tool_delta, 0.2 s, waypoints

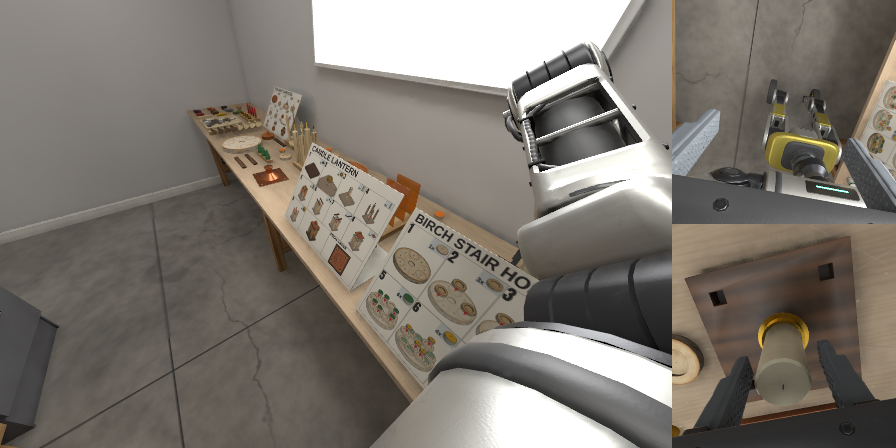R 488 458 357, 0 100 0, 58 0 -82, 58. L -277 -36 46, 0 100 0, 82 0 57, 110. Base. Head -35 40. Camera 1370, 0 64 77, 100 0 0

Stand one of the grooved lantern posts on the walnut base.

R500499465500500500500 L500500500 B500500500
